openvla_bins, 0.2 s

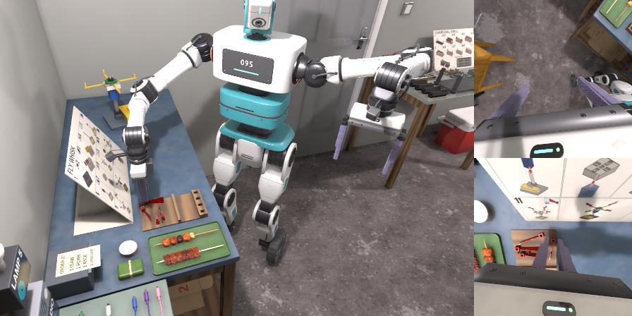R -336 137 1151, -5 80 60, -19 -60 78, 21. L 359 10 917, -5 80 60, -89 -30 33, 128. Base. Camera 871, 5 -79 -60

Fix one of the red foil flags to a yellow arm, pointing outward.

127 136 134 128 128 128 42 128 128 128 128 128 128 255 128 128 128
